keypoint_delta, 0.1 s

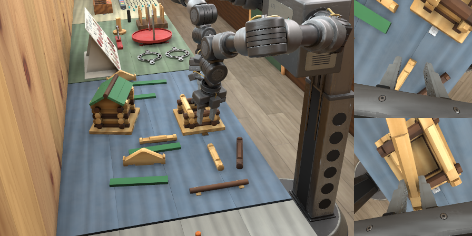R 76 704 1494, -3 98 -19, -99 -1 10, 21. L 72 714 1265, -11 98 18, 87 1 50, 40. Base. Camera 838, -2 49 87, 100 4 0

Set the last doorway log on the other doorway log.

R508508489485504539526504526 L506525481527506453515506481 B500500500
